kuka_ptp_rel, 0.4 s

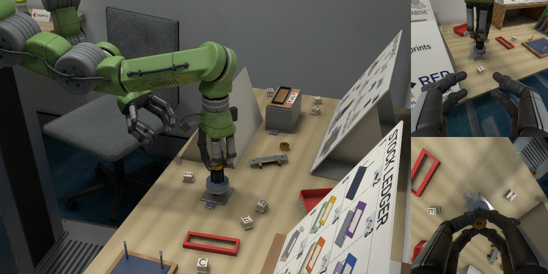R joints -3 33 24 45 134 129 4, 639 -166 93, 0 0 -100, -68 73 0, 0, tips 19 -3 145, 18 5 145, -18 5 146, -18 -7 146. L joints -42 -22 20 110 147 64 -90, 463 -76 105, 73 -37 -58, -46 -89 0, 46, tips 18 31 147, 18 -31 147, -18 -31 147, -18 31 147. Torso joints 730. Base. Camera 900 -1093 741, -25 82 -51, 96 28 -3

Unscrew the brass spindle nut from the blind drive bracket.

R: PTP_REL {A1 -0.05, A2 -2.20, A3 7.75, A4 -7.97, A5 2.34, A6 -3.88, A7 -45.33}
L: PTP_REL {A1 0.05, A2 1.23, A3 -2.27, A4 1.20, A5 0.04, A6 0.18, A7 -0.16}
L: GRIP(46.1)
SET_torso({t1 0.9})
